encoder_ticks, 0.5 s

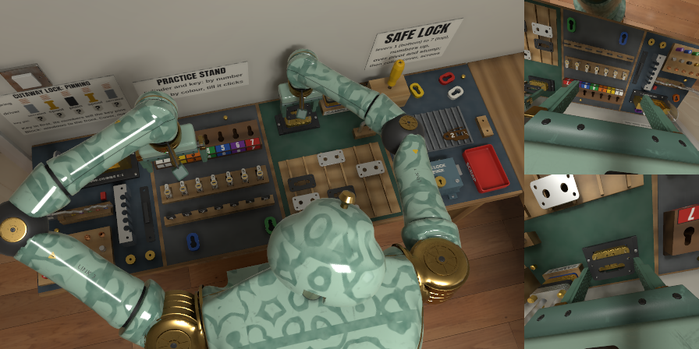R joints 86 15 -85 57 111 -103 73, 605 -134 74, 0 -2 -100, 0 100 -2, 75. L joints 136 46 -112 114 149 -104 95, 418 202 301, 0 -1 -100, 0 100 -1, 110. Torso joints 322. Base. Camera -12 98 1258, 35 -7 -93, -21 -98 0
3023,2224,1076,2691,3312,876,2882,75,3598,2571,776,3348,3744,869,3124,110,322,0,0,2048

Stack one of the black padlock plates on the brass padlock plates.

2989,2209,1076,2657,3271,919,2848,66,3598,2571,776,3348,3744,870,3124,110,322,0,0,2048
